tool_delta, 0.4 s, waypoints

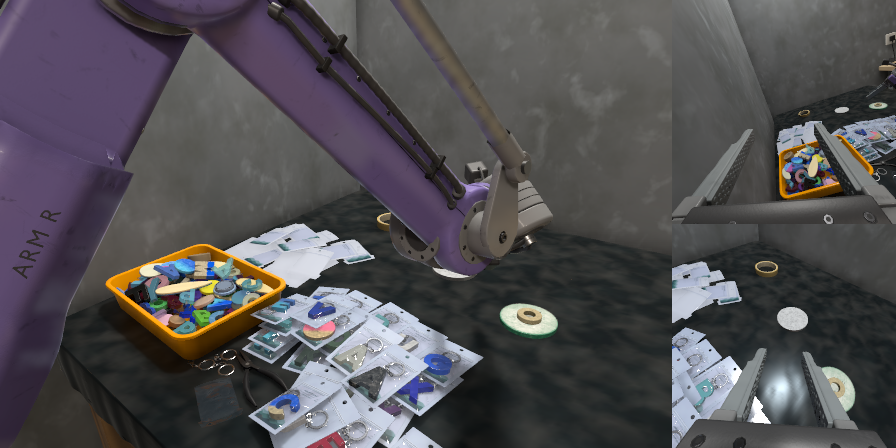R 191 328 635, 5 64 77, 100 -1 -6, 47. L -465 127 583, 69 8 71, 69 21 -69, 80. Camera 451, -2 38 92, 100 4 0

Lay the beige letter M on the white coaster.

R528401512539506466500 L500500500
